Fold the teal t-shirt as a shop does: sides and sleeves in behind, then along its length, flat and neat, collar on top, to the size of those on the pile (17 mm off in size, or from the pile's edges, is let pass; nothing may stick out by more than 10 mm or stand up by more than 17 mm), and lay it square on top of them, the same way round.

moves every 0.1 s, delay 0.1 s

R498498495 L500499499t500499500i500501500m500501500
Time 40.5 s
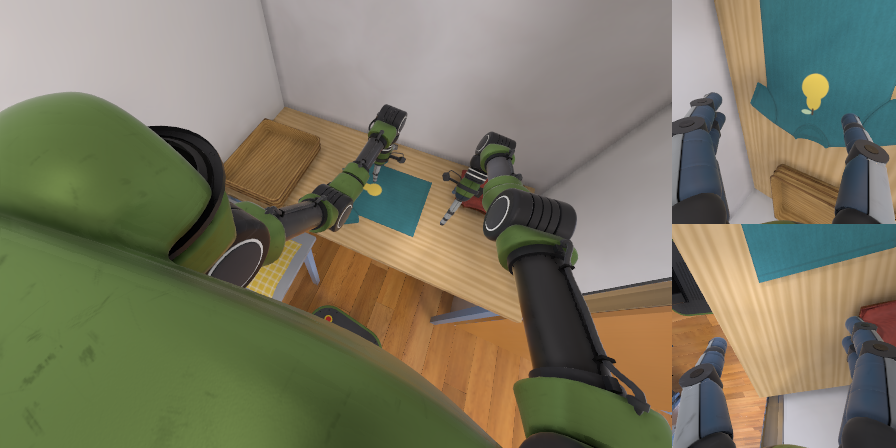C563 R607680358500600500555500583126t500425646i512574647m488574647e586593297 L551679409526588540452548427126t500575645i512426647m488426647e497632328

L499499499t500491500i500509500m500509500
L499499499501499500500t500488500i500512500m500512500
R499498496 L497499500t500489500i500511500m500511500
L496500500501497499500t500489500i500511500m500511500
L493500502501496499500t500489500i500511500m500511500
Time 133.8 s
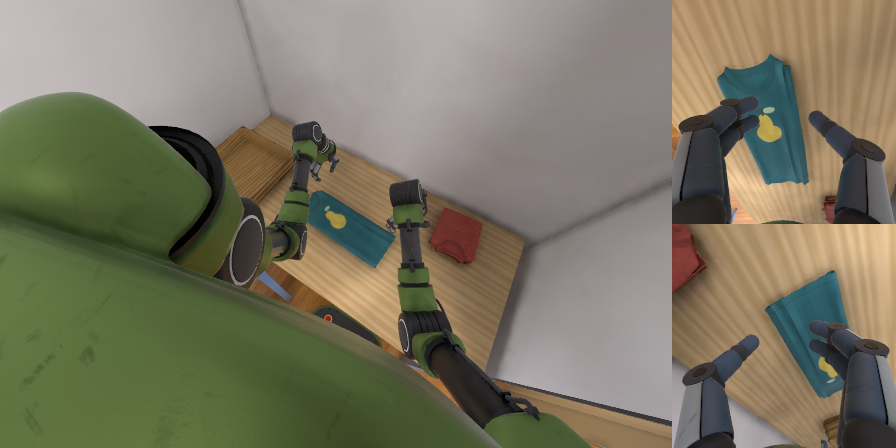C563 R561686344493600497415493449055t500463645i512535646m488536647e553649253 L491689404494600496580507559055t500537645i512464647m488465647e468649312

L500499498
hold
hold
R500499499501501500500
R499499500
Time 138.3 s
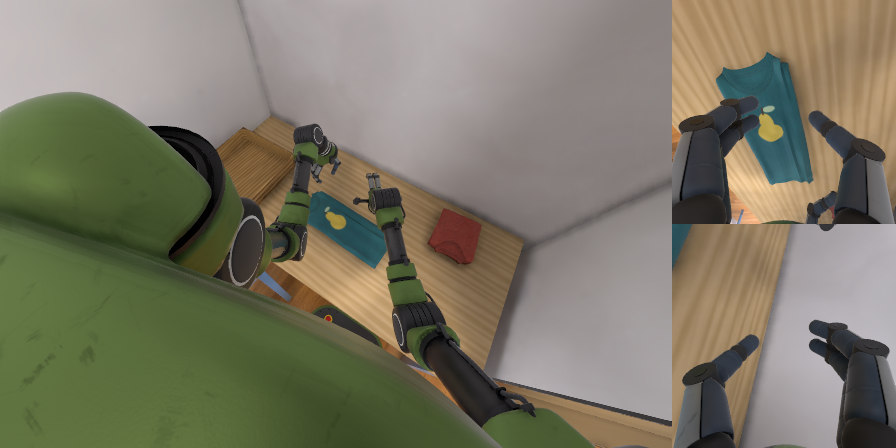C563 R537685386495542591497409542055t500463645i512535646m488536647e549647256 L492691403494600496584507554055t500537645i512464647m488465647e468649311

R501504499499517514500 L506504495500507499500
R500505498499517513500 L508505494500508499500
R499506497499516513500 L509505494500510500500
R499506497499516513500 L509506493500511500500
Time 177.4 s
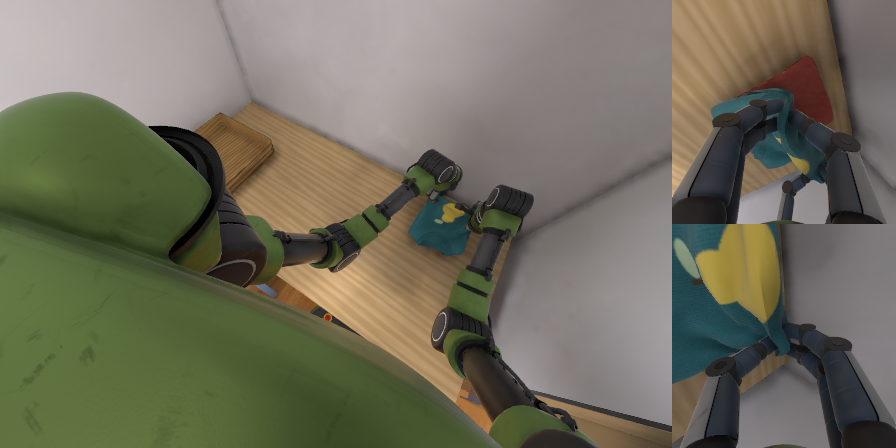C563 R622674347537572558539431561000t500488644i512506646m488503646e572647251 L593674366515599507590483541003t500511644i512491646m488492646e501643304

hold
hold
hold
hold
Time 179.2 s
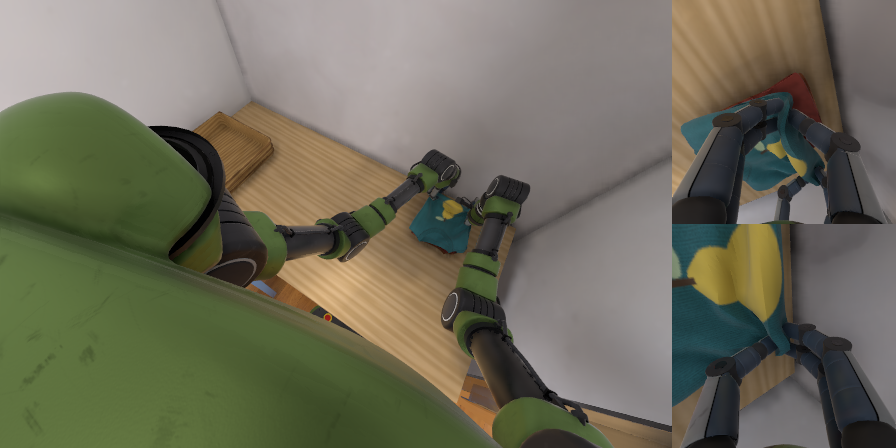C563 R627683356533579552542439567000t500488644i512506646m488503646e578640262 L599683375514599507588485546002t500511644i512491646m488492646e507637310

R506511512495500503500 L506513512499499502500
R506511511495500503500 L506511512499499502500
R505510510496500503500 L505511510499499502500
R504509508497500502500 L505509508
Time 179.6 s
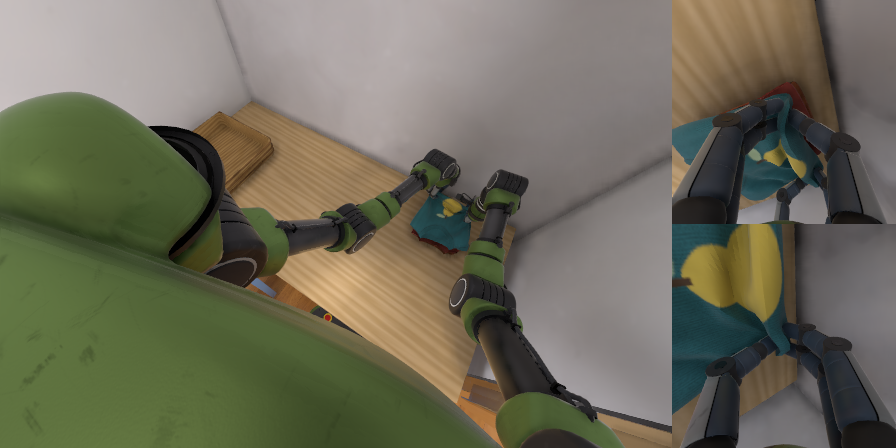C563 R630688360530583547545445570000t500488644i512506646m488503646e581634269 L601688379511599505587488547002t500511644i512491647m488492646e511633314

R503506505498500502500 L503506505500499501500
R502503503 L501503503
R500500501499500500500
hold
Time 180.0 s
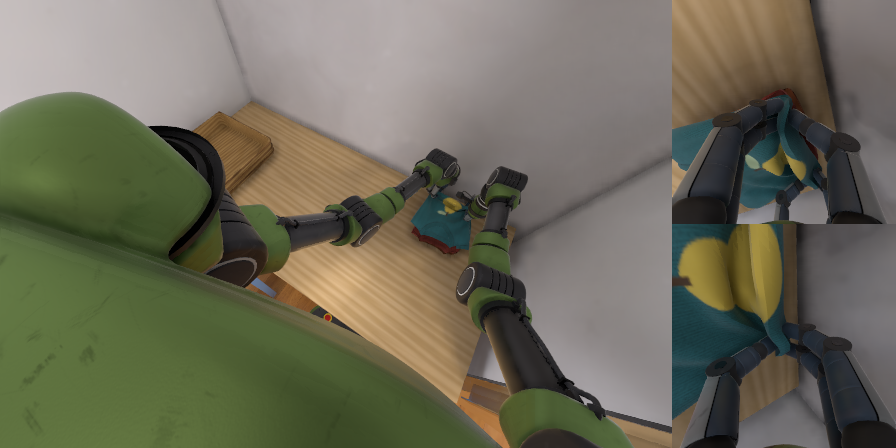C563 R631691363528585544546448572000t500488644i512506646m488503646e584629273 L603691382510599505587489548002t500511644i512491647m488492646e514629316

R499499499
hold
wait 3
L499498498
R498497498501500500500 L498497497
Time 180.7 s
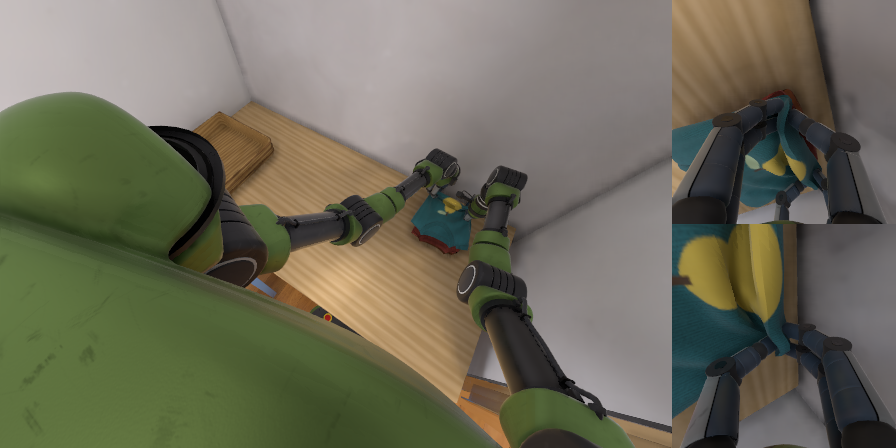C563 R631691363528586544546448572000t500488644i512506646m488503646e584629274 L603691382510599505587489548002t500511644i512491647m488492646e514629317

R497495495502500499500 L497494495501501499500
R496491492503500498500 L495491493501501498500
R494487489504500498500 L493486489502501496500
R492483487505500497500 L491483486503501495500
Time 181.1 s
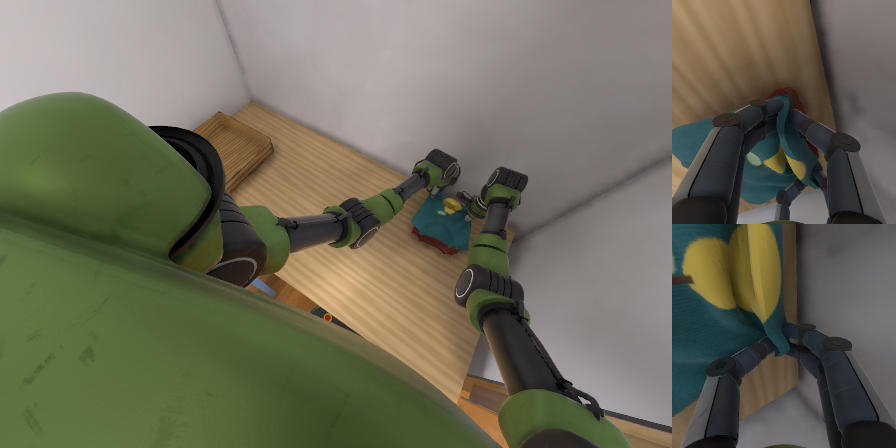C563 R631690362529585545546447571000t500488644i512506646m488503646e583631271 L602690381511599506587488547002t500511644i512491646m488492646e512631315

R491481485506500497500 L489481483503501495500
R490480483506500496500 L489480483503501495500
R490480483506500496500 L489480482503502494500
R490481483506500496500 L489480482503502494500
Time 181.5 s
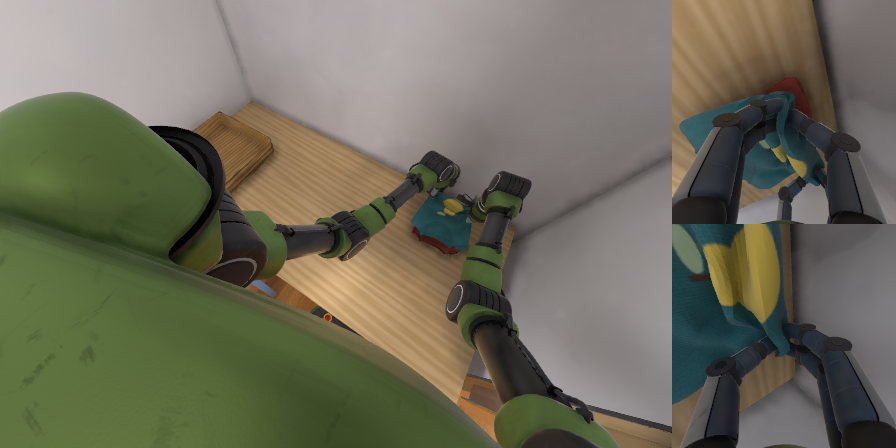C563 R628684357532580550544440568000t500488644i512506646m488503646e579638264 L599683376517598509587481545002t500511644i512491646m488492646e506638310

R490481483507500496500 L489481482503502493500
R489481482507500496500 L489480483503502493500
R489481482507500495500 L489480483503502493500
R489481482507500495500 L489480482503502493500
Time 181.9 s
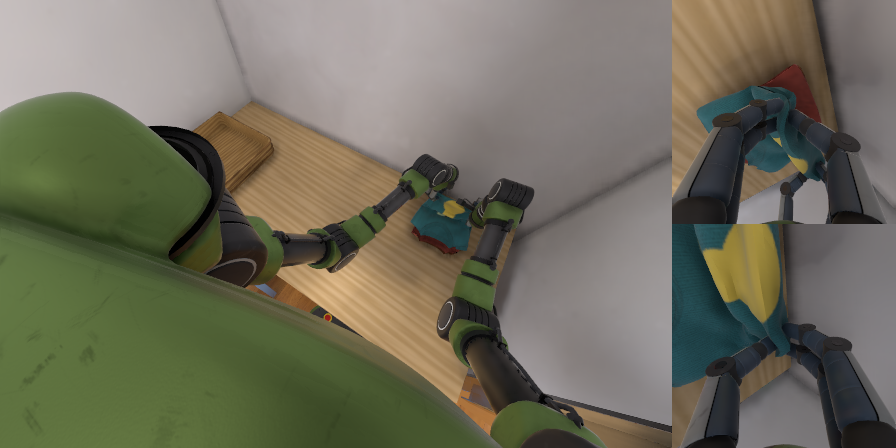C563 R625677351536574557540433562000t500488644i512506646m488503646e574645256 L596677370525596512586472542002t500511644i512492646m488492646e499644304

R490481482506500496500 L489481482503502494500
R490480482506500496500 L489481482503502494500
R490480482506500496500 L490480483503501494500
R490481483506500496500 L489480483503501494500
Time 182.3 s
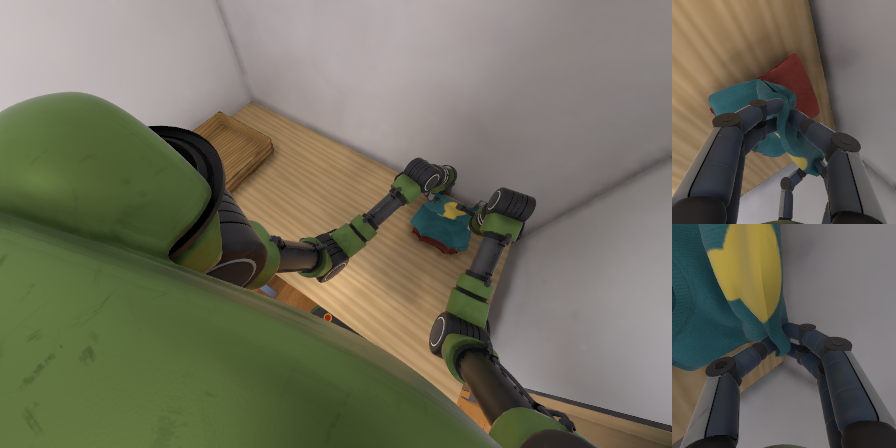C563 R621669345540567563536426556000t500488644i512506647m488503646e569650246 L592669364534593516584463539002t500511644i512492646m488492646e491649298

R490481483506500496500 L489481483502501494500
R491482484506500496500 L490482483502502495500
R492484486505500497500 L491484486502502496500
R493487489504500498500 L493487489502501496500
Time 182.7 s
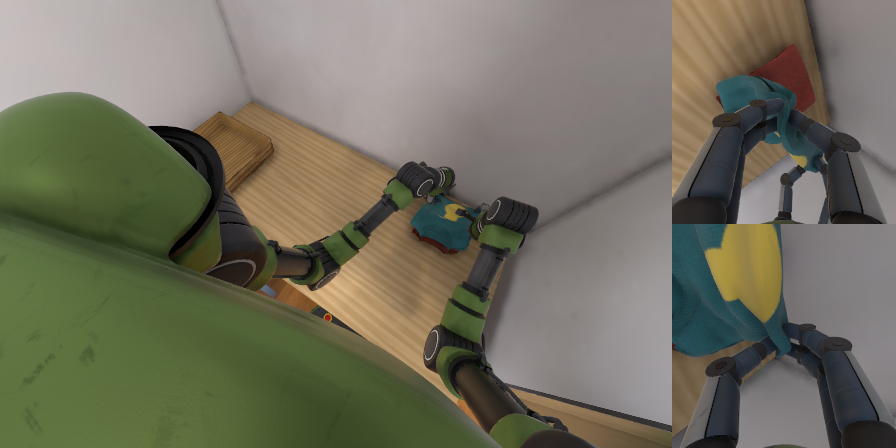C563 R618664340542561567533421552000t500488643i512506647m488503646e567652241 L589663359539590518582457537002t500511644i512492646m488492646e488651294

R495491492 L495491493
R497495495502500499500 L497495495
hold
hold
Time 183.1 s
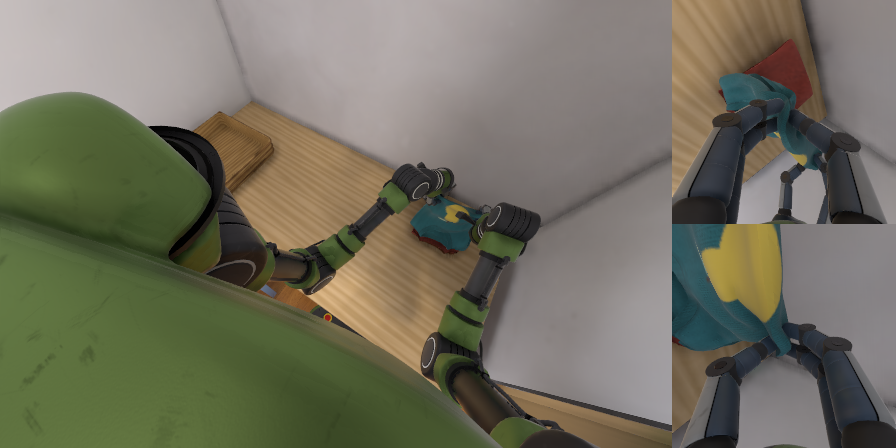C563 R617660337543558569532419549000t500488643i512506647m488503646e565653238 L587660356543588519581453535002t500511644i512492646m488492646e485653292

hold
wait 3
R499496499 L499496500
R499490499e501491502 L499491500e500492501
R499483500e501483501 L499483499e500484501
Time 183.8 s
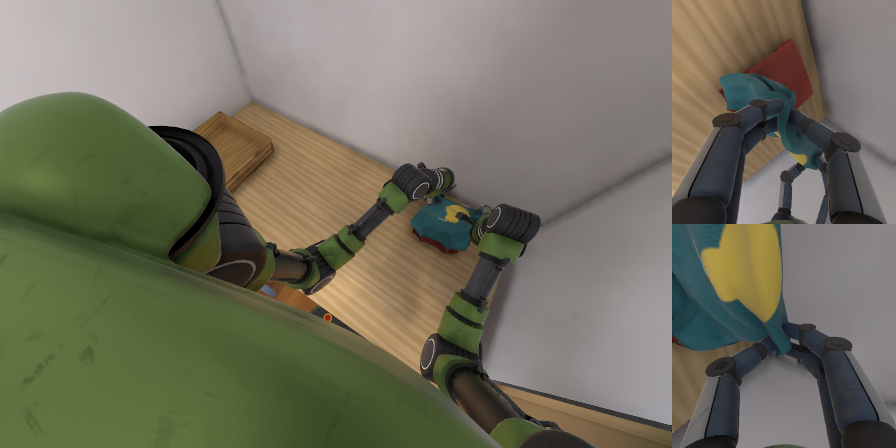C563 R617660337544558569531418548000t500488643i512506647m488503646e565653238 L587659356543589519581454535002t500511644i512492646m488492646e485653292

R499476500e500476501 L499476499e500476500
R499471499e501473502 L499471499e501474501
R499467499e502473503 L499467499e502473502
R500469499e502473503 L500468499e502473502
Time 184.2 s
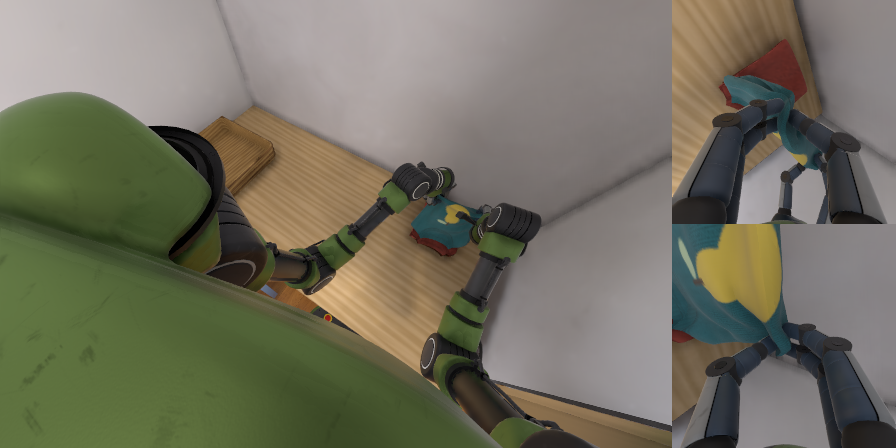C563 R617659337544557569531418548000t500488643i512506647m488503646e565653238 L587658356543588519581453535002t500511644i512492646m488492646e485652292

R500472499e501474502 L500471499e501474501
R499474499e501474501 L499474499e501474501
R499475499e500474501 L499475499e500475500
R499474499e500474501 L499475499e500474501
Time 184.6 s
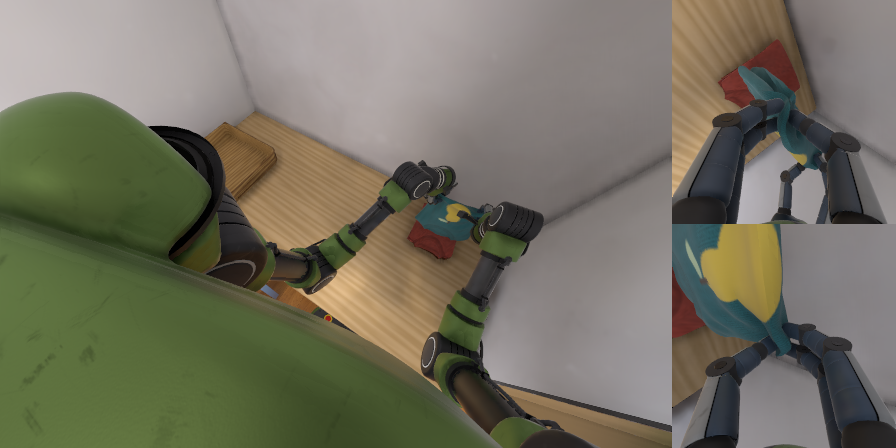C563 R617658337544558569531418548000t500488643i512506647m488503646e565654239 L587658356543589519581453535002t500511644i512492646m488492646e486653293

R499474499e500474501 L499474499e500474501
R499473499e500474501 L499473499e500474501
R499474499e500474501 L499473500e500474501
R499475499e500474501 L499474500e500474501
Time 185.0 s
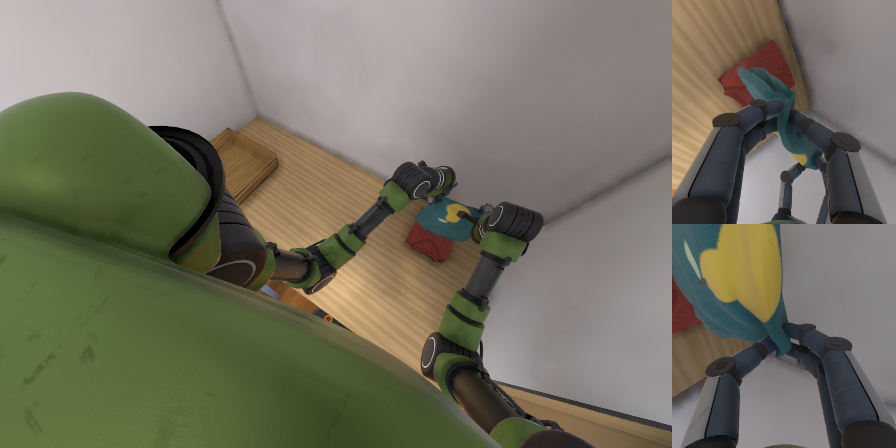C563 R617658337544558569531418548000t500488643i512506647m488503646e565654239 L587658356543589519581453535002t500511644i512492646m488492646e486653293

R499475499e500474501 L499475499e500474501
R499474499e501474501 L499474499e500474501
R499473499e501474502 L499473499e500474501
R499474499e501474501 L499474499e500474501
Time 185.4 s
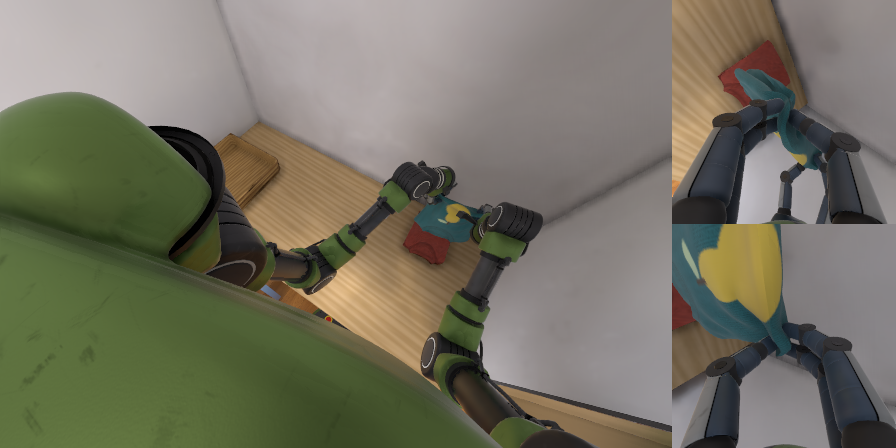C563 R617658337544558569531418548000t500488643i512506647m488503646e565654238 L587658356543589519581454535002t500511644i512492646m488492646e485654292

R499477499e500474500 L499478499e499475500
R499484499e499478499 L499484499e498479499
hold
hold
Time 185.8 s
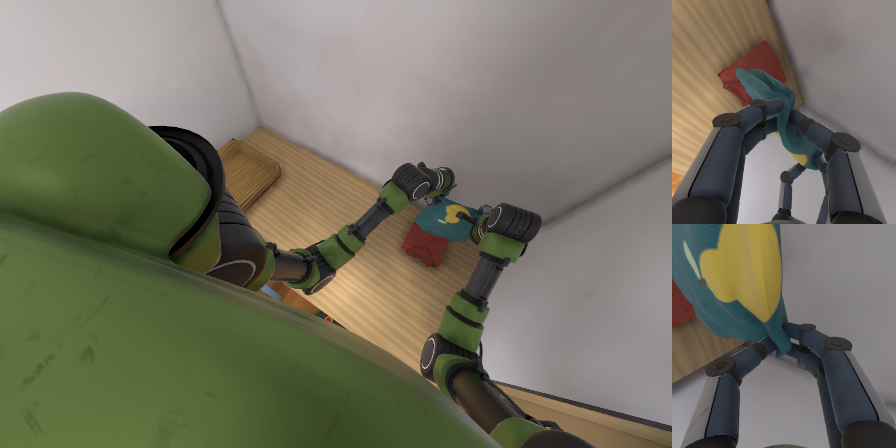C563 R617660337544558569531418548000t500488643i512506647m488503646e565654238 L587659356543589519581453535002t500511644i512492646m488492646e485653292

hold
hold
hold
hold
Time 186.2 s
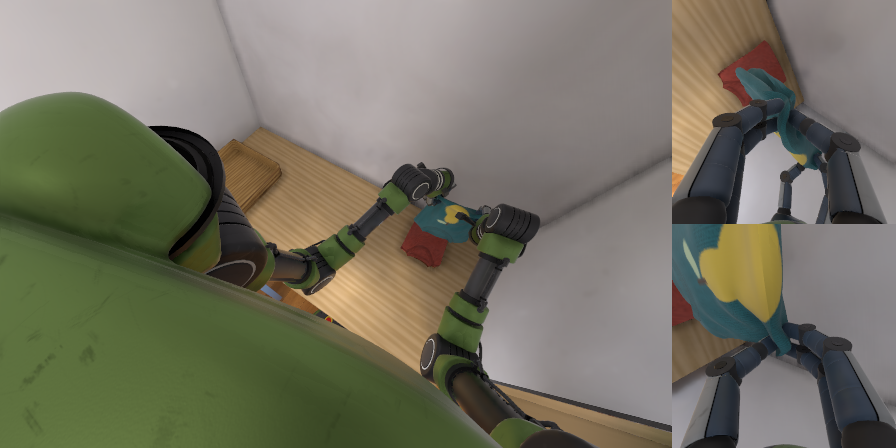C563 R617660337544558569531418548000t500488643i512506647m488503646e565653238 L587660356543589519581453535002t500511644i512492646m488492646e485653292

R499498499
hold
R499499499 L499499499
R499500499500499500500 L499500499500501499500
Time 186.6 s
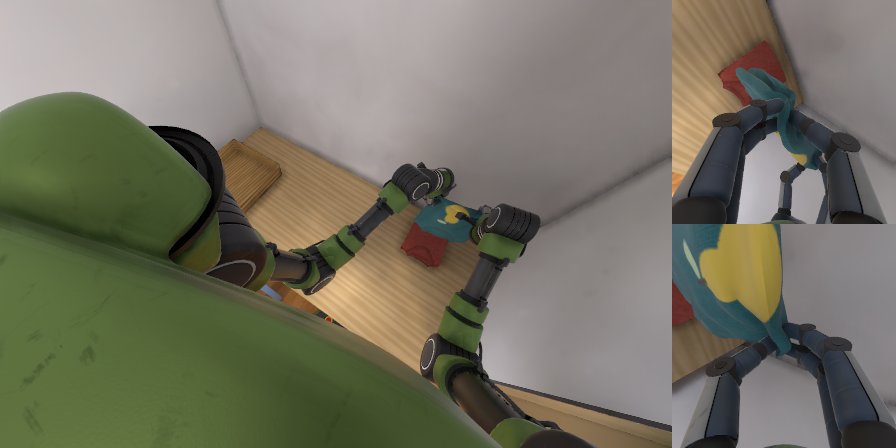C563 R617660337544558569531418548000t500488643i512506647m488503646e565653238 L587660356543589519581453535002t500511644i512492646m488492646e485653292

R499503498500498501500 L498503498498501499500
R498506496500496502500 L497507496496501499500
R497510494500494504500 L496511493494502499500
R496514492500492505500 L495514491493502499500
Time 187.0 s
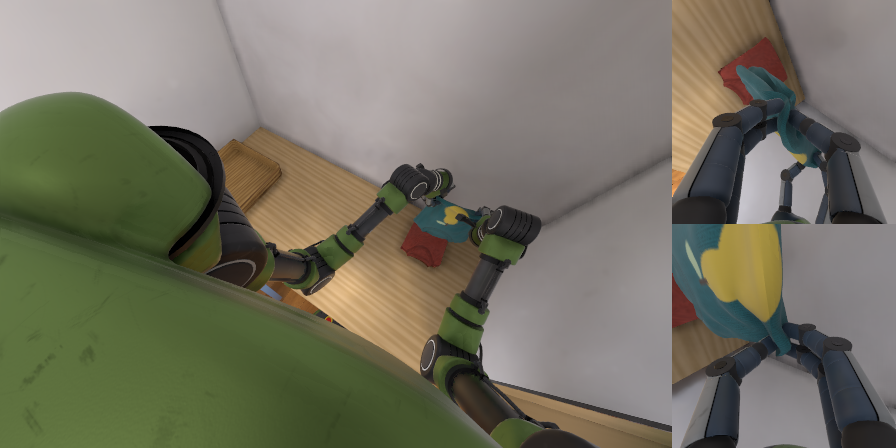C563 R616661336541558570531419549000t500488643i512506647m488503646e565654237 L587661355544589516581454536002t500511644i512492646m488492646e484653292

R496516492501491506500 L495517490492503499500
R496518491501491506500 L495518490491503499500
R495517491501491506500 L495518491491503499500
R495518491500490506500 L494518491491503499500
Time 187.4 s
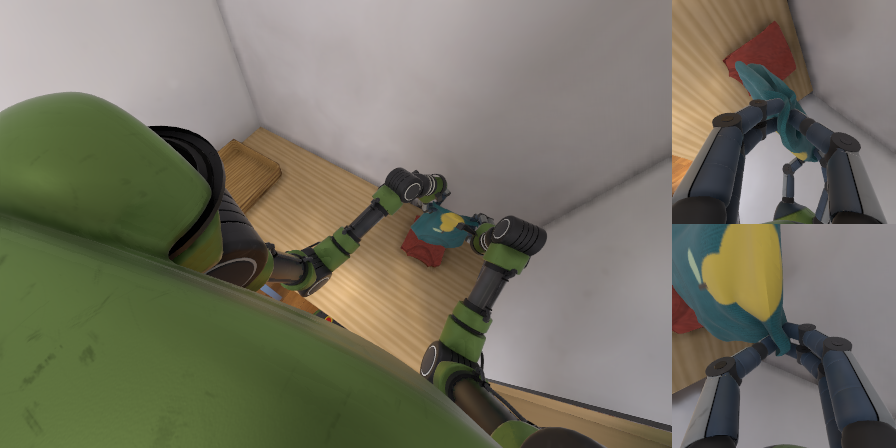C563 R615667334529560574532421552000t500488643i512506647m488503646e565654234 L586667352545589505582457537002t500511644i512492646m488492646e482653291

R495518492500491506500 L494518491491502498500
R496518492499492507500 L495518491491500498500
R495518491499492508500 L495518491491499498500
R495518491498493508500 L495518491491499498500
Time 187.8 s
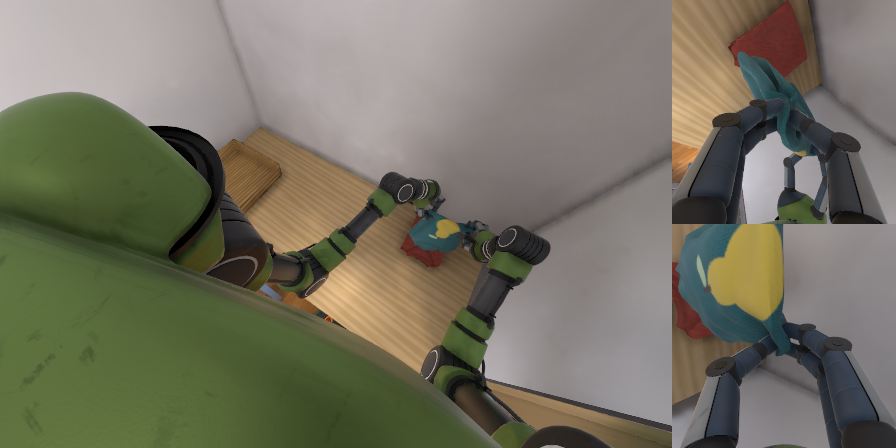C563 R613674332516562577532423555000t500488643i512506647m488503646e565655231 L584674349546589495582459540002t500511644i512492646m488492646e480654291

R495518491498493508500 L495518491491498498500
R495518491497493508500 L495519491491498499500
R495516492498493508500 L495518492491498499500
R496514493498494508500 L495516493492498499500
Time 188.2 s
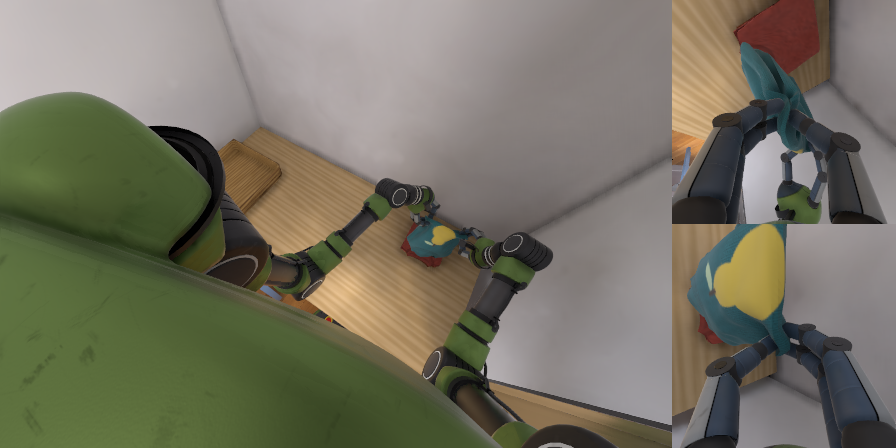C563 R611681329503565576535428560000t500488643i512506647m488503646e565655230 L583681346548587486580463546002t500511644i512492646m488492646e478655289

R497511494498496506500 L496511494494499499500
R498507496499497504500 L497507496
R498504497 L498503498498500499500
hold
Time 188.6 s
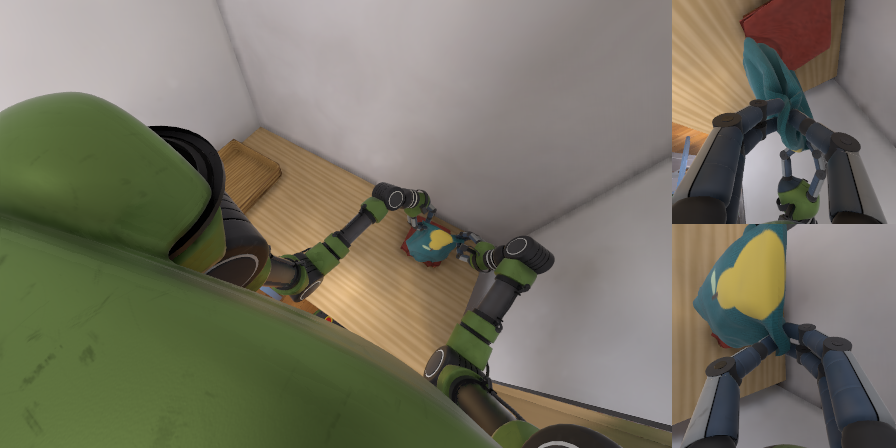C563 R610685327494566575536432563000t500488644i512506647m488503646e567655231 L582685344549585481580465550002t500511644i512492646m488492646e476655288

hold
L499499499
hold
hold
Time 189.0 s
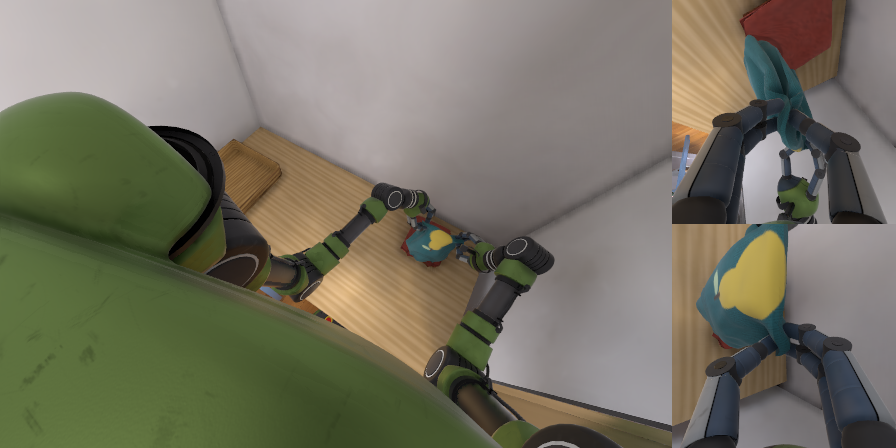C563 R610685327494566575536432563000t500488644i512506647m488503646e567655231 L582685344549585481579465550002t500511644i512492646m488492646e476655288

hold
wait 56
R498500498 L499500498
R497501496 L498501496
R496502494 L496502494
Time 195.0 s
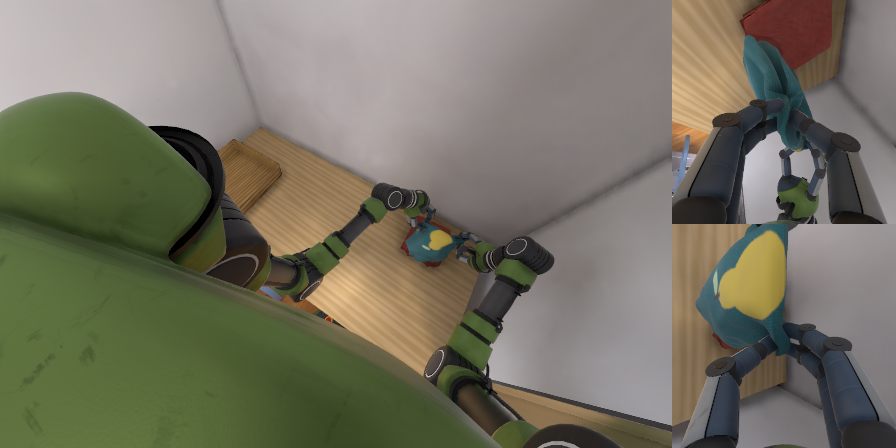C563 R610685327494566575536432563000t500488644i512506647m488503646e566655230 L582685344549585481579465550002t500511644i512492646m488492646e476655288

R494502492501499500500 L494503491499500499500
R493503490502499500500 L493504488498500498500
R491505487502499500500 L492505485498501498500
R489507484502498501500 L492506484498501498500
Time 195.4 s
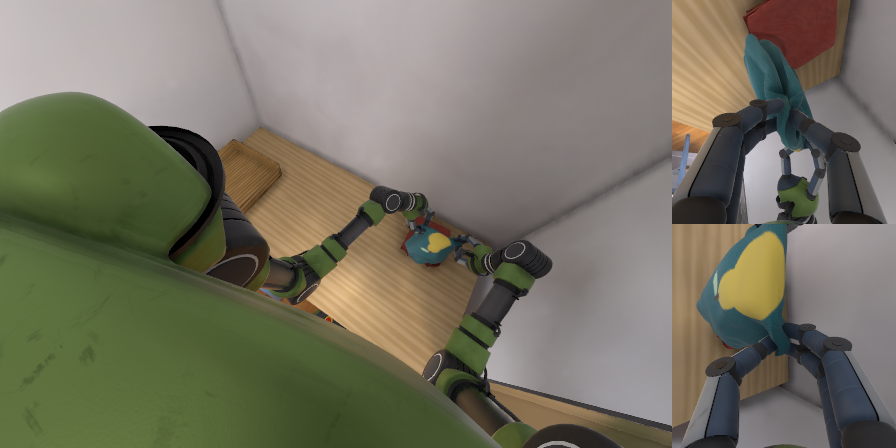C563 R609686325494566575536431563000t500488644i512506647m488503646e565655228 L580686341550584480579465550002t500511644i512492646m488492646e474656286

R488508483502498501500 L491507483498501498500
R489508483 L491508482497501498500
R490509485501499501500 L491510483497501498500
R492511487 L492511486498500498500
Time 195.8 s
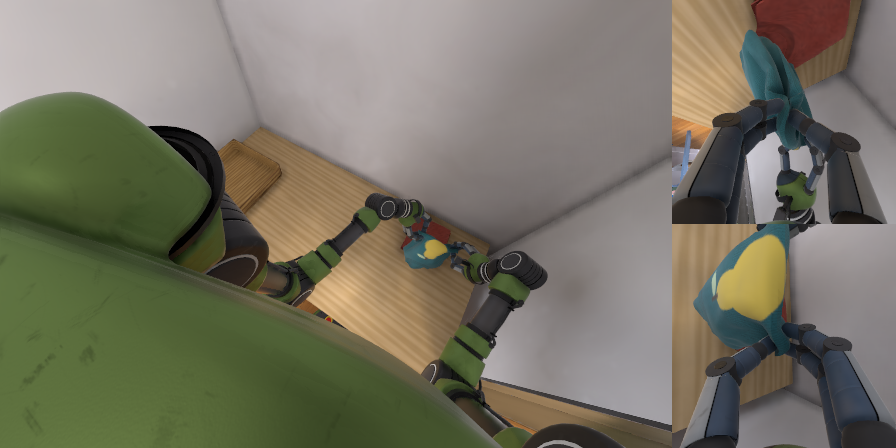C563 R605689319492564576536430562000t500488644i512506647m488503646e560657222 L577689335552582476579465550002t500511644i512492646m488492646e469657282

R495514493499499502500 L495514492499498498500
R498516498497499502500 L498516498499497499500
R502514505496500502500 L503515505499496500500
R505511511496500502500 L506512510500496500500
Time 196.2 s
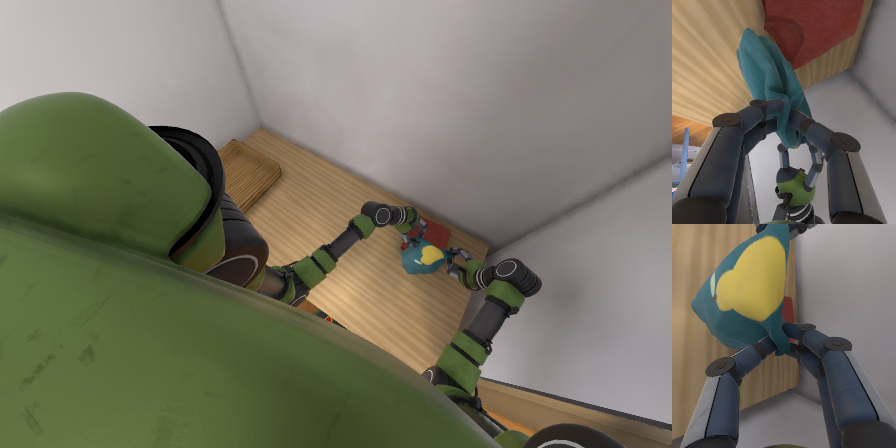C563 R603694317490564576536431563000t500488644i512506647m488503646e559657221 L576694333554581476578464552002t500511644i512492646m488492646e467657280

R508507515496500502500 L508508514500496500500
R509505517496500502500 L509505516500496500500
R510504517496500502500 L509503517500496501500
R510503517496500502500 L509503517500495501500
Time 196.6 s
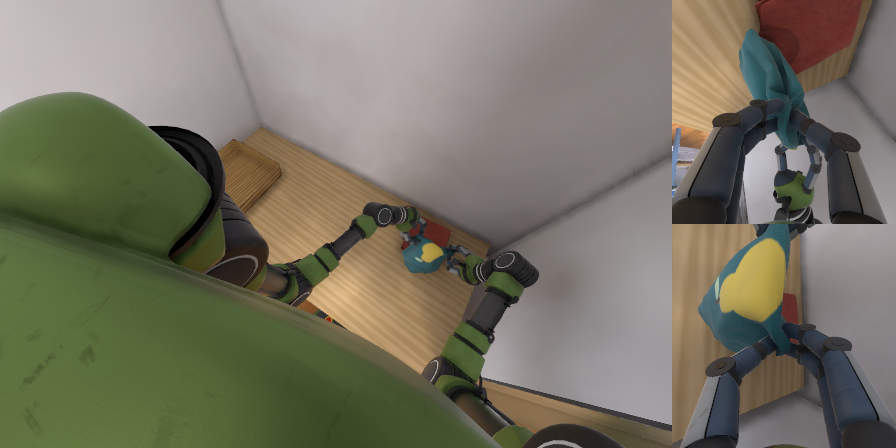C563 R606697321488568573538436566000t500488644i512506646m488503646e564656226 L579697337554581478575465556002t500511644i512492646m488492646e470657282

R510504517496500502500 L509504518500495501500
R509505517496500502500 L508506517500496500500
R509508516496500502500 L508508516500496500500
R508509516497500502500 L508509515500496500500
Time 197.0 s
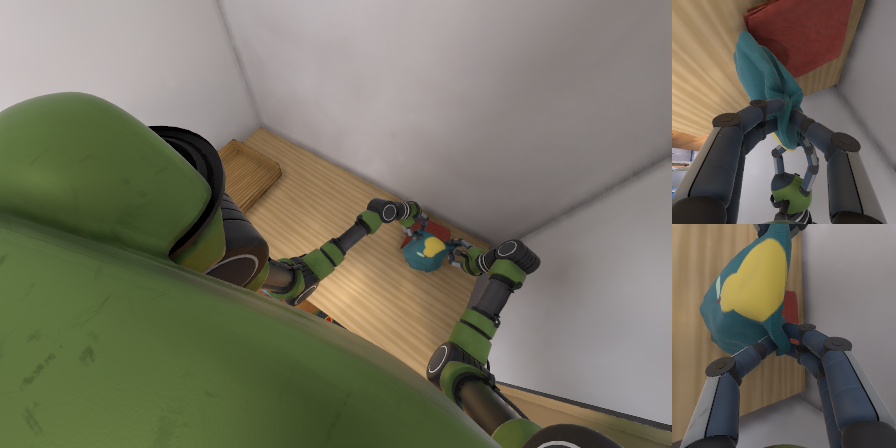C563 R609699327486571569540440569000t500488644i512506646m488503646e569654234 L582699343554582481573466560002t500511644i512492646m488492646e474656286

R508510515497500502500 L508510515500496500500
R508510514497500502500 L508510514500497500500
R507509512497500501500 L507510513500497500500
R506508511497500501500 L506509511
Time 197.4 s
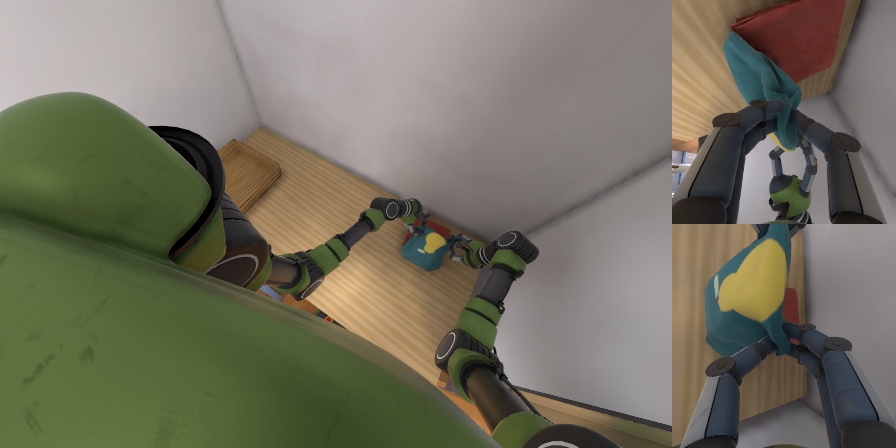C563 R612703333484573566541444572000t500488644i512506646m488503646e574651240 L585703348555582483570466563002t500511644i512492646m488492646e478655290

R505506509498500501500 L504506509500498500500
R504504507 L502504506
R502502503499500501500 L501502504
R500501502499500500500 L500501502501499500500
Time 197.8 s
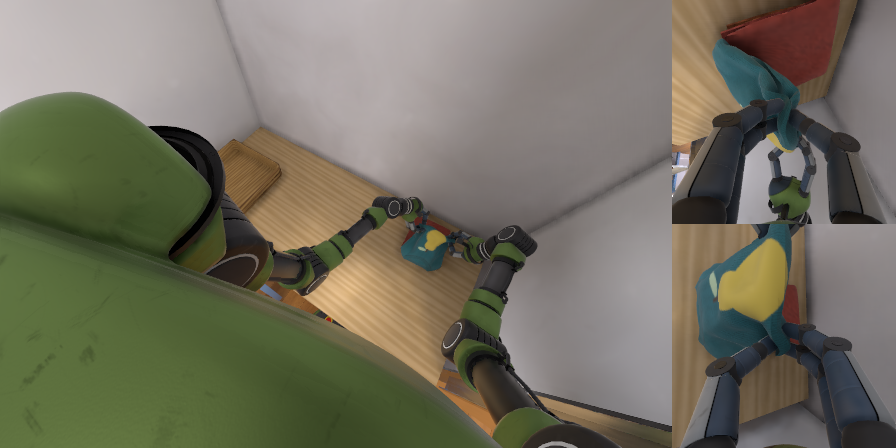C563 R615706336483575564542446573000t500488644i512506646m488503646e578648245 L587706352555582484569466564002t500511644i512492646m488492646e480654292

R499500500
hold
hold
hold
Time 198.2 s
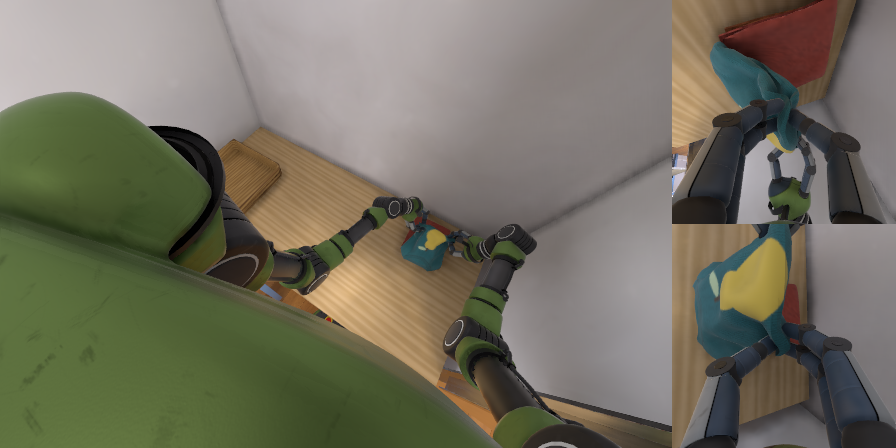C563 R615706337483575564542447574000t500488644i512506646m488503646e579648246 L588706353555582485568466565002t500511644i512492646m488492646e481653292

R500499500 L500499500
R501500502 L501500501
R503500505500501499500 L503500505
R504501508499502498500 L504501508501501501500
R505501510 L505502510502501502500
